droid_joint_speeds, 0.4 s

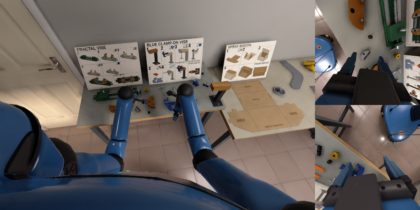R joints -23 22 85 0 -106 129, 529 -21 982, 2 1 -100, -96 27 -2, 94. L joints 5 4 109 -5 -94 77, 518 277 989, 31 12 -94, 95 -14 29, 64. Torso joints 804. Base. Camera 98 15 1716, 53 12 -84, 22 -97 0

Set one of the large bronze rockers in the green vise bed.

[0.00, 0.00, 0.00, 0.00, 0.00, 0.00, 0.00, -0.56, 0.17, -0.44, -0.43, 0.67, -1.26, 0.32, 0.000, 0.000, 0.000, 0.000]
